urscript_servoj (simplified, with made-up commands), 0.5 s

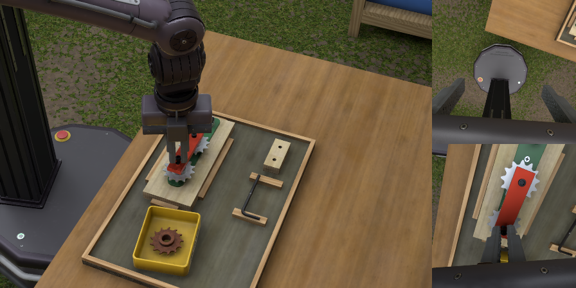R joints 95 74 -121 103 -63 -4 -164, 400 -399 88, 0 0 -100, 98 20 0, 8. L joints 149 6 -120 127 -37 36 -148, 308 -9 314, 0 0 -100, 0 -100 0, 110. Torso joints 805. Camera 566 -1182 956, -9 68 -72, 99 14 1
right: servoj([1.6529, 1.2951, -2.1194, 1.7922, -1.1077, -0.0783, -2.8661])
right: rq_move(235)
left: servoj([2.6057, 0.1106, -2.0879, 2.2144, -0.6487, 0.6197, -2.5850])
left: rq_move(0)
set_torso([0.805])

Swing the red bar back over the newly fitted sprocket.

right: servoj([1.6276, 1.2881, -2.1074, 1.7866, -1.0951, -0.0916, -2.7498])
right: rq_move(255)
